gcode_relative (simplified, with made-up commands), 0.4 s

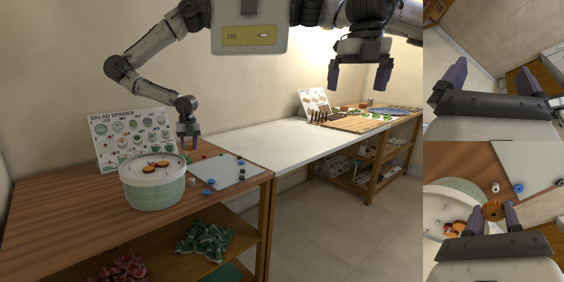R 199 -228 175, 0 0 -100, -41 91 0, 39. L 445 270 445, 0 0 -100, 0 100 0, 94. Base. Camera 1057 28 498, -93 -17 -32, -18 98 -1

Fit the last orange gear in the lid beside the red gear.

T1 G91 G1 X53.9 Y-71.4 Z12.2 A0.1 B0.1 C16.0 S29.2
